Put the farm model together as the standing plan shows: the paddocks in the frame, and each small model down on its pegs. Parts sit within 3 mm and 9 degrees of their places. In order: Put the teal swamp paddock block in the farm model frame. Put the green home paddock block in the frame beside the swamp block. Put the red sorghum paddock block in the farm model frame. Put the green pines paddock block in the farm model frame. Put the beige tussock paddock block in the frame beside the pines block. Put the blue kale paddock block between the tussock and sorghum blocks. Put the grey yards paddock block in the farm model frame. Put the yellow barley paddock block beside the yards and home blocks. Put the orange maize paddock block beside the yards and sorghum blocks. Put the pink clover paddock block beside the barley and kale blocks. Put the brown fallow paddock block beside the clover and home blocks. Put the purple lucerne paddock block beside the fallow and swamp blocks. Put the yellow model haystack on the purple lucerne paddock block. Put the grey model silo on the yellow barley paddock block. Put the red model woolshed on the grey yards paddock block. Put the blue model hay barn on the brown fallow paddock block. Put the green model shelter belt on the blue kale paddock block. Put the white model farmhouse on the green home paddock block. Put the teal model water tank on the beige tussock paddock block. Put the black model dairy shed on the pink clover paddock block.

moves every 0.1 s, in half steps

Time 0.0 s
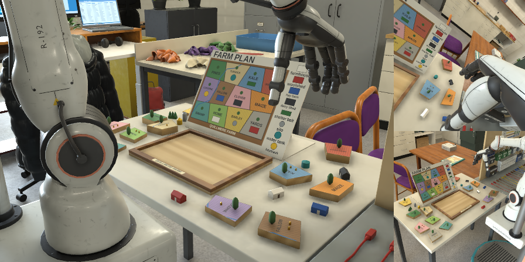C521 R556555458500600500577501564136t521485675i530648677m506649678r482650673l460647646e439472396

hold
hold
Ri501500500m501500500r500485502l500497502
Ri503500500m502500500r501441491l502469509
Ri503500500m503500500r502417458l509424494
Rr503431425l510415454
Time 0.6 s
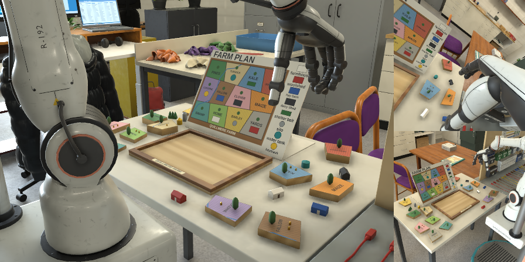C521 R556555458500600500577501564136t521485675i533648677m508649678r484572645l466586649e439472396

Rr502470436l506447436
Rl501486452
R500500500r501500492l500500482
Ri501498501r501500497l501502492
Rt500506501i501491501m500494500
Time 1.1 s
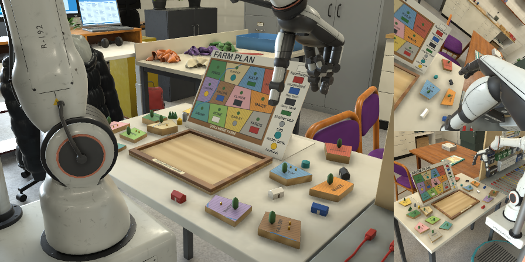C521 R556555458500600500577501564136t521484675i534647678m509649678r486557595l470555587e439472396

R498498499t500511502i500486501m500488500
Rt500512501i500488500m500488500
Rt500512500i500490499m500488500
Rt500510500i500489500m500488500
Rt500511500i500488500m500488500
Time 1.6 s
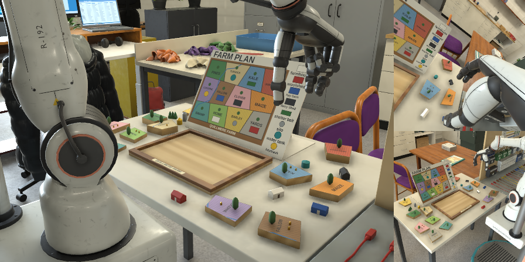C521 R556555458500600500577501564102t521503677i534626678m509629678r486557594l470556585e439472396

Rt500511500i500487500m500488500
Rt500510500i500488500m500488500
Rt500510500i500488500m500488500
Rt500510500i500488500m500488500
Rt500510500i500488500m500488500
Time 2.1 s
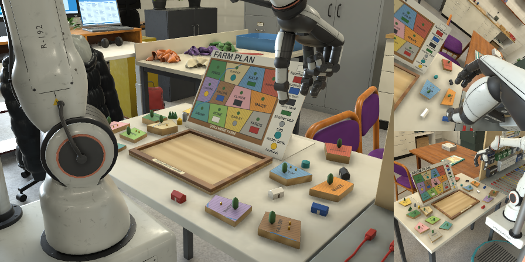C521 R556555458500600500577501564070t522518677i534607678m509611678r486557594l470556585e439472396

Rt500510500i500488500m500488500
Rt500510500i500488500m500488500
Rt500510500i500489500m500488500
Rt500511500i500494500m500489500
Rt500511500i500497500m500495500
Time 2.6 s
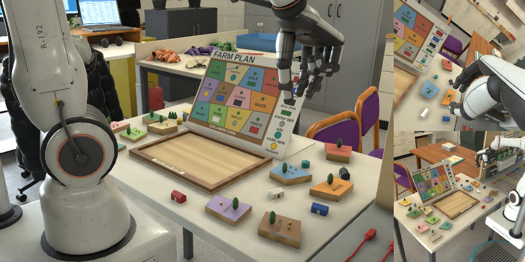C521 R556555458500600500577501564033t522536677i534590678m509590678r486557594l470556585e439472396

Rt500501500i500498500
Rt500507498i499495499m500495498r500500498l500500498
Rt500503500i500499500m500499500r499500500l500500499
Rt500506499i500498499m500498499r499500500
Rt501514497i499495498m500495498r500501497l501501497
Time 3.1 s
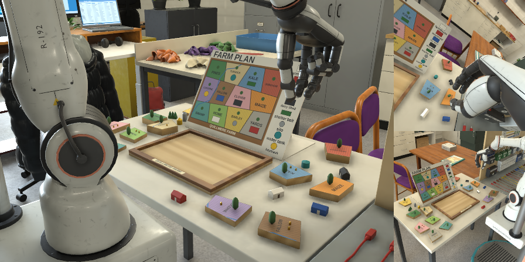C521 R556555458500600500577501564022t522544676i533586677m509587677r486557593l470556584e439472396

Rt499500500i500502500m500501500r500500501l501500501
Rt500504499i500499500m500498500r500500499l501500499
Rt499494502i501505502m500504502r500500502l500499502
hold
hold
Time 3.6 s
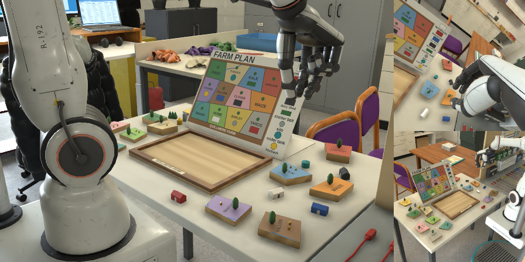C521 R556555458500600500577501564021t521545676i534588678m509588678r486557593l470555584e439472396

Ri500501500
R501502498
R501512498e500514500
R498528499e500530500
R498540499e500540500
R500548500e500542500
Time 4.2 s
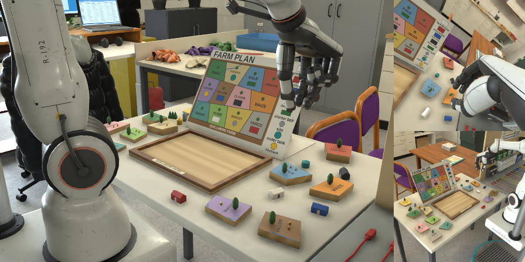C521 R556562458500600500577501564023t521544677i534589678m509588678r486557594l470555585e439478396

R500552500e502542501
R500544500e500540500
R498538499e500540500
R498538499e498540499
R500538500e500540500
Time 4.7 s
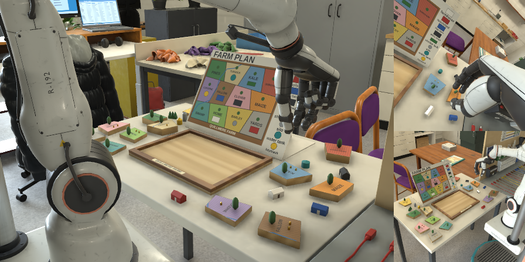C521 R556574458499600500577501564023t521544677i534589678m509588678r486557594l470555585e439489396

R500538500e500540500
R500536500e500540500
R498538499e500540500
R500538497e500540500
R501540498e500540500
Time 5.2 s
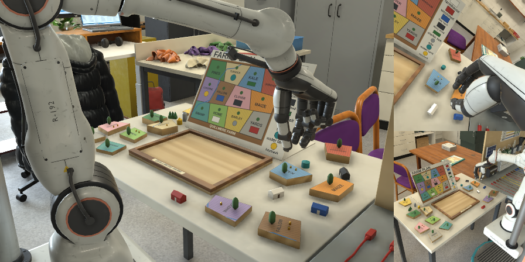C521 R556585458500600500577501564023t521544677i534589678m509589678r486557594l470555585e439500396

R500532500e498540499
R500520500e497536497
hold
R498500499
hold
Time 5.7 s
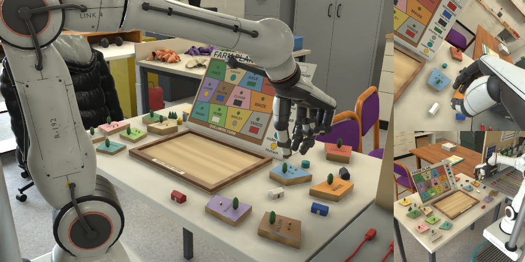C521 R556589458500600500577501564023t521544677i534589678m509589678r486557594l470555585e439507396

hold
hold
R477500512500488500500
R451500527501474498500
R431498538501462498500
R417498545501454498500
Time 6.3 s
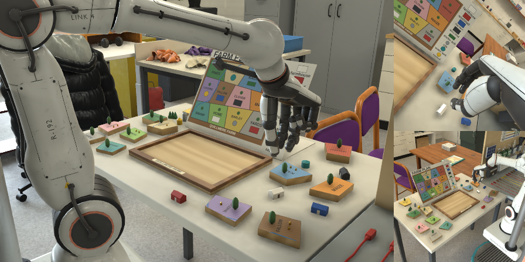C521 R547589463501600500565500576023t521544677i534589678m509589678r486557594l470555585e435507394

R413500547503452500500
R412500548503450503500
R410500550503450503500
R413500550503452503500
R412498548503452503500
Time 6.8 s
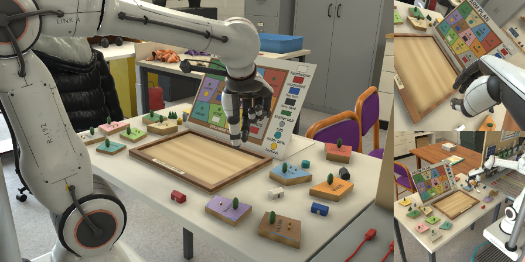C521 R525589475502600501528499596023t521544677i534589678m509589678r486557594l470555585e432508389

R412498548505450504500
R410500550505450504500
R412500548505452504500
R412498548503452505500
R413498550502450504500
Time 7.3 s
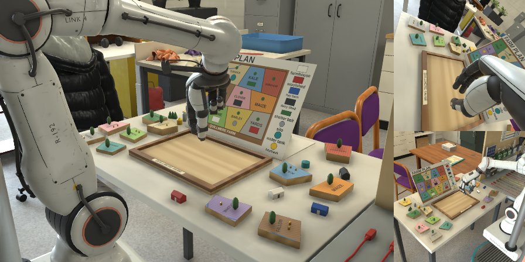C521 R498589490500600503478497598023t521544677i534589678m509589678r486557594l470555585e436508387

R413500550503450503500
R412500548505452504500
R412498548503452505500
R413498550503450505500
R413500550503450505500
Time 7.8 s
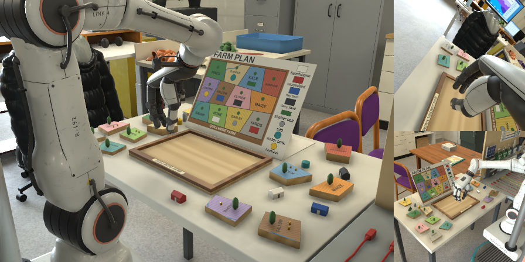C521 R474589504498600503436496577023t521544677i534589678m509589678r486557594l470555585e446506394

R413500550503452505500
R412498548503452505500
R412498548503452505500
R413500550500452506500
R415500548500452506500
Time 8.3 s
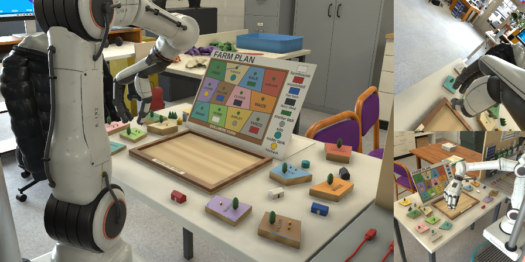C521 R450589517495600502409494540023t521544677i534589678m509589678r486557594l470555585e454507411

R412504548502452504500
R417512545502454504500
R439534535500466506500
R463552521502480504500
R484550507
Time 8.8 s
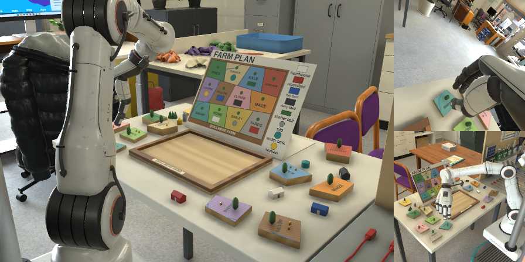C521 R432596528493600500400493505023t521544677i534589678m509589678r486557594l470555585e455512431

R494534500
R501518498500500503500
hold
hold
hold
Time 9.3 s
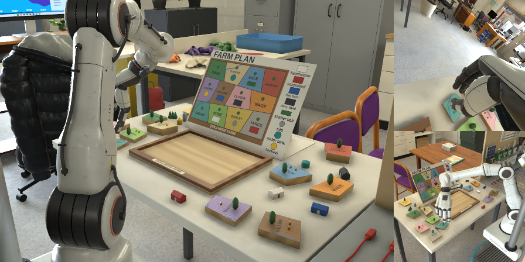C521 R431601528491600499400491504023t521544677i534589678m509589678r486557594l470555585e455513433

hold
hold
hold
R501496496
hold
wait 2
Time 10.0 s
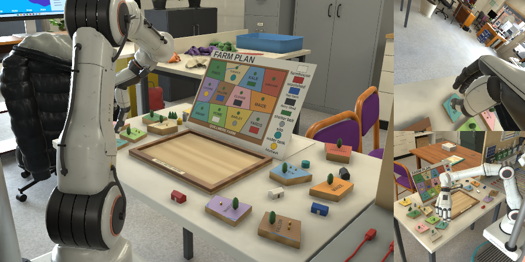C521 R431601528491600500400491504023t521544677i534589678m509589678r486557594l470555585e455512433

R500490500500512500500
R500482500500526500500
R500482497501536498500
R500488497503546500500
R500492500502550501500
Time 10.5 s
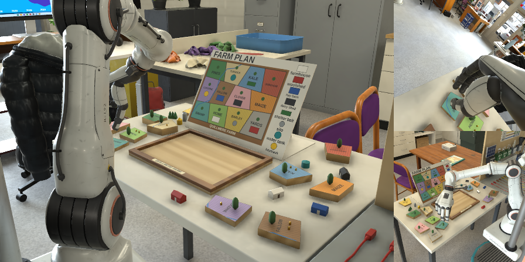C521 R431598528492600502407491535023t521544677i534589678m509589678r486557594l470555585e454509423

R500494500500550500500
R498496499501548498500
R498498499504548498500
R500498500503550500500
R500498500503550500500
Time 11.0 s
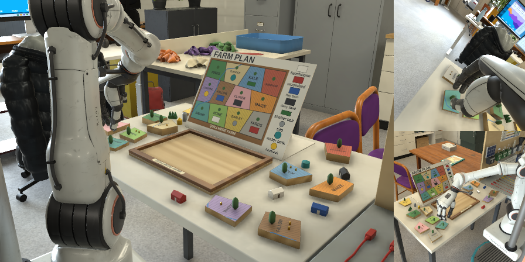C521 R431598529493600505432492573023t521544677i534589678m509589678r486557594l470555585e451506408

R498498499501550498500
R498498499501548498500
R497498500501544498500
R497498500503540497500
R500498500503538497500
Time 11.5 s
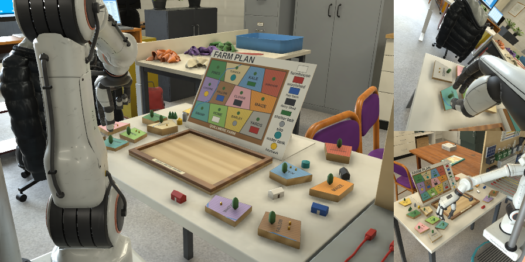C521 R430598530497600507465492593023t521544677i534589678m509589678r486557594l470555585e450506397

R500498500501534498500
R499500502501532498500
R499498502501532498500
R498498499501532498500
R498500499501532498500
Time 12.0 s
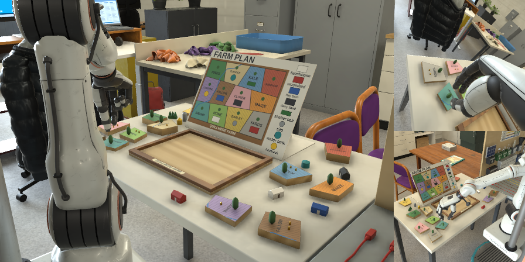C521 R430597531499600509500491600023t521544677i534589678m509589678r486557594l470555585e451506394

R499500502498534499500
R499500502498540499500
R500500503500544497500
R500498503500546497500
R500498503500548497500
